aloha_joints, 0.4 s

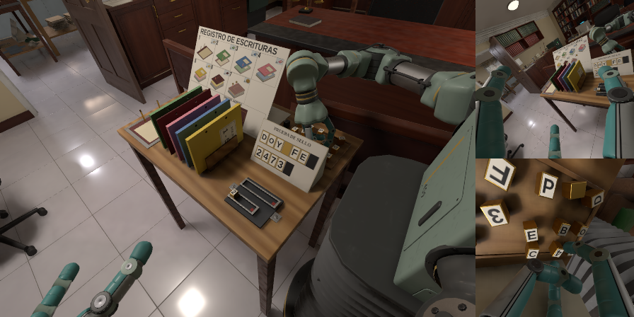R joints 75 46 -70 115 -117 129 45, 355 -187 891, -40 14 -91, -85 31 42, 35, tips 0 29 102, 21 12 147, -21 12 147. L joints 28 58 30 101 -89 99 -151, 433 389 1175, 54 -84 -7, -84 -54 -3, 142, tips 0 82 147, 71 -41 147, -71 -41 147. Torso joints 289. Camera 211 345 1411, 46 -51 -73, -80 -60 -8
[0.492, 1.006, 0.519, 1.769, -1.547, 1.723, -2.636, 1.00, 0.000, 0.082, 0.147, 0.071, -0.041, 0.147, -0.071, -0.041, 0.147, 1.301, 0.798, -1.223, 1.999, -2.046, 2.253, 0.794, 0.25, 0.000, 0.029, 0.102, 0.021, 0.012, 0.147, -0.021, 0.012, 0.147, 0.289]

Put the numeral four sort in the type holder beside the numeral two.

[0.492, 1.006, 0.520, 1.769, -1.547, 1.723, -2.636, 1.00, 0.000, 0.082, 0.147, 0.071, -0.041, 0.147, -0.071, -0.041, 0.147, 1.280, 0.799, -1.231, 1.997, -2.058, 2.232, 0.794, 0.25, 0.000, 0.029, 0.102, 0.021, 0.013, 0.147, -0.021, 0.012, 0.147, 0.289]
